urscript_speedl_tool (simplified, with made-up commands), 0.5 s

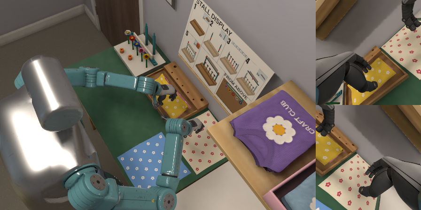R 169 1282 612, 0 100 0, 85 0 53, 41, tips 15 19 124, 21 75 125, 4 75 125. L 63 1283 781, 0 100 1, -85 1 -53, 40, tips 15 -19 124, 21 -75 125, 4 -75 125. Base. Camera 1399, 1 86 51, 100 -2 0

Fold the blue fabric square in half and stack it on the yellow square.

right: speedl(in_tool([-0.087, -0.130, 0.029, -0.01, 0.00, 0.00]), a=5)
right: rq_move(146)
right: set_thumb([0.000, 0.000, 0.000])
right: set_index([0.000, 0.000, 0.000])
right: set_middle([0.000, 0.000, 0.000])
left: speedl(in_tool([0.088, 0.131, 0.027, -0.01, 0.01, -0.02]), a=5)
left: rq_move(147)
left: set_thumb([0.000, 0.000, 0.000])
left: set_index([0.000, 0.000, 0.000])
left: set_middle([0.000, 0.000, 0.000])
set_base([0.000, 0.000, 0.000])
